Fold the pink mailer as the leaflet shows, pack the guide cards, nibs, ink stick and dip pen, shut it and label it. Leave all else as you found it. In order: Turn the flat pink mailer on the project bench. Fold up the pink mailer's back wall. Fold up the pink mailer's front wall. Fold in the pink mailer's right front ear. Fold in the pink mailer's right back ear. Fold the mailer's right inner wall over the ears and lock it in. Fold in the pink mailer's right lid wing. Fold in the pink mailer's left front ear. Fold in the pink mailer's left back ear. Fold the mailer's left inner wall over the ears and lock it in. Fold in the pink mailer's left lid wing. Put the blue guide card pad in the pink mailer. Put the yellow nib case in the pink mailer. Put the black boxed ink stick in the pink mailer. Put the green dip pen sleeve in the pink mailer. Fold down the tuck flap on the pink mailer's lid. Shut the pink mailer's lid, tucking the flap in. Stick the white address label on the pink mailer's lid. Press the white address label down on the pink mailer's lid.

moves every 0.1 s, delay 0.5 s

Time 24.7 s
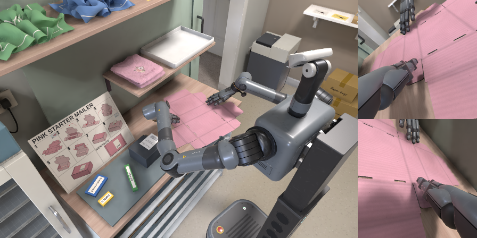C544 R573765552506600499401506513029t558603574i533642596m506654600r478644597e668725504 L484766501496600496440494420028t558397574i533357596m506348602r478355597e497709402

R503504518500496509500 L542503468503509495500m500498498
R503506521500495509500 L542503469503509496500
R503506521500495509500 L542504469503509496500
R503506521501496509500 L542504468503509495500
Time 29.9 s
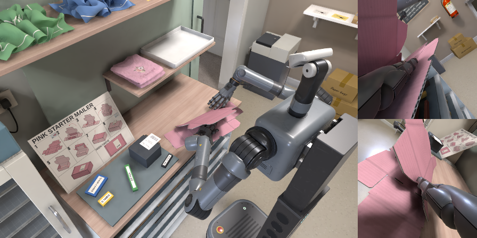C544 R574759548498600501415499448028t560603573i533641599m506653602r478644597e663719512 L543777493517592536457540419029t557396574i534356595m506345599r478355596e520731370

R493491503503496496500i500497501 Lr501505506
R487482514503498497500i500500497 Lr501506507
R482483526 Lt502500500i499508508r501505506
R484491536t499500500i500501498 Lm500510510r501506507
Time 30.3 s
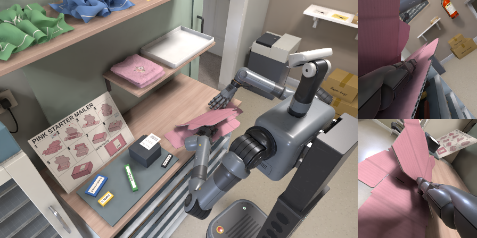C544 R574760548497600498413496451029t559603574i533643596m506653602r478644597e665721510 L543777493518592536457540419028t555396574i533356595m506346600r478356596e520731370

R492500541t498501500i500501501 Li499507507r501507508
R506504540i500501501 L498510497493501503500i499508508m500509509r501506507
R524504536i500500501 L496505496492501503500m500509509r501507508
R537503532t500500499i500499501 L495500496491501504500m500509509r501506507
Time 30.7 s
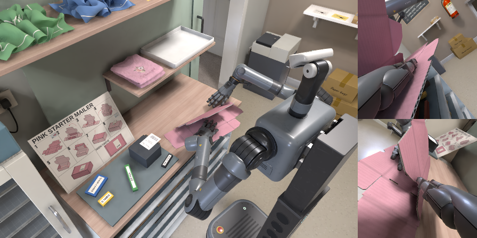C544 R571755551499600499413498450028t560603574i533641596m506653602r478644597e662719513 L543777493518592536458540419028t557396574i533356595m506346600r478356596e520731370

R543503528t501500500 L494496497492502504500r501505506
R540504513499500502500t499500500 L493494497493502503500i499506506r500503504
R534506485497500504500t500500501 L493492497493501502500r500503503
R529507464497501506500 L492491498494501503500m500505504r500499499
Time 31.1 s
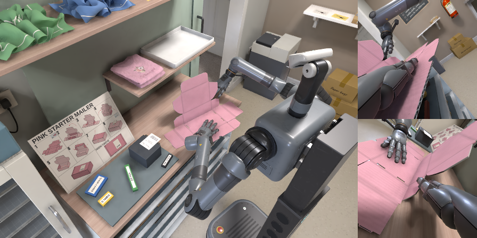C544 R569755566500600499414499449029t558603574i533643595m506653602r478644597e651713520 L543777493517592535457539419028t559397574i533357596m506347601r478357598e520731370

R528507456496501507500 L492492498495501503500m500504503r500497496
R527507455495500507500 L492494499495502503500i500496496m500503503
R527508456495500507500 L492495500495502503500i501494494m500501501r500496496
R526508457495500507500 L493495500495502503500i501494494m500499500
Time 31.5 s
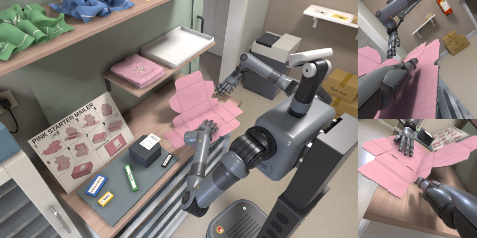C544 R588756576497600498414496449028t558603574i533642596m506653602r478644597e657710521 L541773492515595528453532417023t559397574i533362601m506351606r479360602e517730371

R526508456495500507500 L493495499495503503500m500498498
R527507455495500507500e532501460 L493496499495503503500i500498498m500494495
R527507456496500507500 L493498500496502503500m500494494
R527508456495500507500 L493499500496502503500m500495495
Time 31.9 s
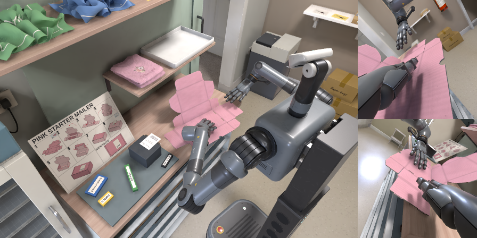C544 R600759557487599493415485450028t558603574i533642596m506653602r478644597e677717508 L537770491511597521450524417021t558397574i533362601m506355609r478358600e514727374

R526509456495500507500 L493499500496502502500m500497496
R520512456495500508500 L493500500496502502500m500497496
R509517456494499509500 L493500500496502503500
R496523460494499509500 L494501499496502502500
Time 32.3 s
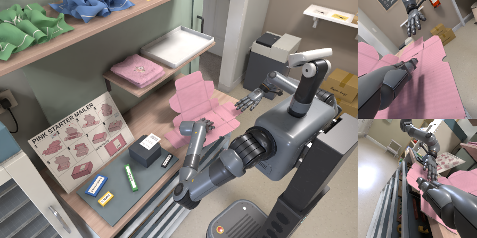C544 R612762538476596487417473451028t558603574i533642596m506653602r478644597e693719491 L534768491508599513446515417026t558397574i533357597m506350605r478356597e510725377

R481527467495500508500 L497505500498501501500m500499498
R470529472495500508500 L498509500
R465529475495500508500 L499511499
R465530477495500508500 L499513500m500500499
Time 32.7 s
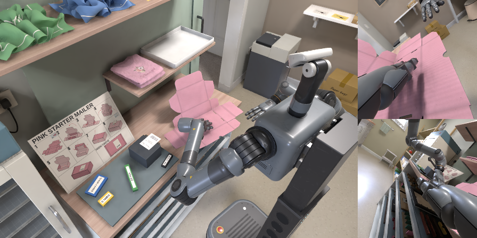C544 R622767518465591480421460454028t558603574i533642596m506653602r478644597e702719471 L531768491505600507443508418027t558397574i533357596m506348603r478356597e507722380

R465530477495500508500 L500514500m500502501r500503503
R470525481496500507500 L500514500i500501501m500503502
R484514491 L500513500i500502502m500503503r500503502
Li500502503m500504503r500501500
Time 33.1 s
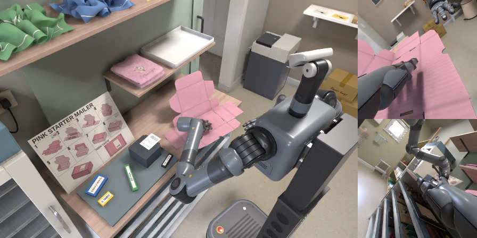C544 R613779503453584473428446457028t558603574i533642596m506653602r478644597e699725461 L530769490504600506441507419029t558397574i533357596m506345599r478356597e506722381

R501500502 Li500503503m500504503r500501501
Li500503504m500504503
R497497507 Li500503503m500503502
R487487518500499499500 Li499504504m500503502r500502503
